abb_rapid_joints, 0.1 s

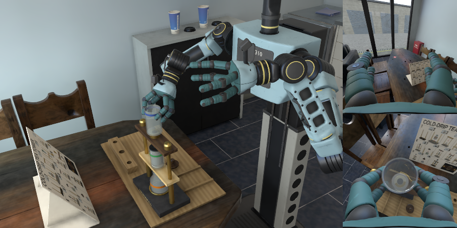R joints 50 33 -49 124 35 -89 133, 512 -56 383, 65 26 -72, 37 -93 0, 45, tips 19 -30 130, 19 31 130, -19 31 131, -19 -31 130. L joints 30 47 14 131 -120 67 -76, 517 271 645, 93 -37 -7, -37 -93 2, 112, tips 19 66 131, 19 -66 131, -19 -66 131, -19 66 131. Torso joints 757. Base. Camera 900 886 992, -38 -77 -51, -88 47 -6
T_ROB_R: MoveAbsJ [49.6,32.6,-49.5,124.4,35.1,-88.8,133.0], vmax, fine, tool0;
T_ROB_R: g_MoveTo 45.0;
T_ROB_R: Set_thumb [19.3,-30.3,129.8];
T_ROB_R: Set_index [18.6,30.9,130.4];
T_ROB_R: Set_middle [-18.6,31.4,130.6];
T_ROB_R: Set_ring [-18.6,-30.6,130.4];
T_ROB_L: MoveAbsJ [29.7,47.2,13.9,131.1,-119.5,66.6,-75.8], vmax, fine, tool0;
T_ROB_L: g_MoveTo 111.7;
T_ROB_L: Set_thumb [18.6,66.1,131.0];
T_ROB_L: Set_index [18.6,-66.1,131.0];
T_ROB_L: Set_middle [-18.6,-66.1,131.0];
T_ROB_L: Set_ring [-18.6,66.1,131.0];
Set_torso [757.1];
Set_base [0.0,0.0,0.0];

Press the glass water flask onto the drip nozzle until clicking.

T_ROB_R: MoveAbsJ [49.4,32.7,-49.6,124.3,34.7,-88.4,133.0], vmax, fine, tool0;
T_ROB_R: g_MoveTo 36.8;
T_ROB_R: Set_thumb [19.3,-31.4,129.8];
T_ROB_R: Set_index [18.6,32.0,130.4];
T_ROB_R: Set_middle [-18.6,32.5,130.6];
T_ROB_R: Set_ring [-18.6,-31.7,130.4];
T_ROB_L: MoveAbsJ [29.7,47.2,13.8,131.1,-119.6,66.6,-75.8], vmax, fine, tool0;
T_ROB_L: Set_index [18.6,-66.2,131.0];
T_ROB_L: Set_middle [-18.6,-66.2,131.0];
Set_base [-0.1,-0.1,0.0];
